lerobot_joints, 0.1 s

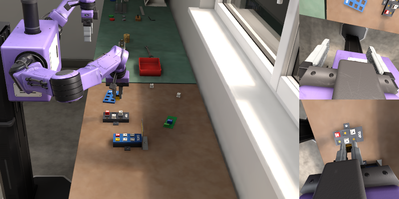R joints 114 53 72 124 -47 -82 0, 407 -107 135, 0 27 -96, 100 0 0, 15. L joints 139 48 90 127 97 122 -139, 271 118 320, 0 0 -100, 0 -100 0, 94. Torso joints 729. Base. Camera 428 -1512 931, 7 86 -50, 100 -6 5
{"right_j1.pos": 114.1, "right_j2.pos": 53.3, "right_j3.pos": 72.3, "right_j4.pos": 124.1, "right_j5.pos": -47.4, "right_j6.pos": -81.8, "right_j7.pos": 0.0, "right_grip.pos": 16, "left_j1.pos": 139.3, "left_j2.pos": 47.9, "left_j3.pos": 90.4, "left_j4.pos": 127.2, "left_j5.pos": 97.1, "left_j6.pos": 121.9, "left_j7.pos": -138.8, "left_grip.pos": 100, "t1.pos": 729.0, "forward.pos": 0.0, "left.pos": 0.0, "turn_left.pos": 0.0}

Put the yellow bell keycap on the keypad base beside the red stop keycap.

{"right_j1.pos": 113.5, "right_j2.pos": 52.7, "right_j3.pos": 72.2, "right_j4.pos": 122.7, "right_j5.pos": -47.4, "right_j6.pos": -81.8, "right_j7.pos": -0.8, "right_grip.pos": 0, "left_j1.pos": 138.8, "left_j2.pos": 47.7, "left_j3.pos": 89.6, "left_j4.pos": 126.4, "left_j5.pos": 96.4, "left_j6.pos": 121.8, "left_j7.pos": -139.7, "left_grip.pos": 100, "t1.pos": 729.1, "forward.pos": -36.8, "left.pos": 0.0, "turn_left.pos": 0.0}
